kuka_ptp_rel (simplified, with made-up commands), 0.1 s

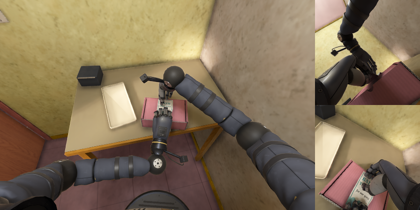R joints 50 12 -57 88 30 -86 54, 566 12 907, -18 9 -98, 98 8 -18, 21, tips 15 29 124, 21 65 125, 4 65 125, -13 65 122, -28 68 109. L joints 25 19 -83 98 -77 -75 94, 492 -15 904, 91 -1 -42, -42 14 -90, 0, tips 15 -42 124, 21 -53 125, 4 -53 124, -13 -51 121, -27 -51 110. Torso joints 739. Base. Head 3 52. Camera 125 5 1443, 61 4 -79, 6 -100 0

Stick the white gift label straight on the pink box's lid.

R: PTP_REL {A1 -0.41, A2 -0.01, A3 -0.15, A4 -0.44, A5 -0.32, A6 0.69, A7 -0.08}
R: GRIP(21.2)
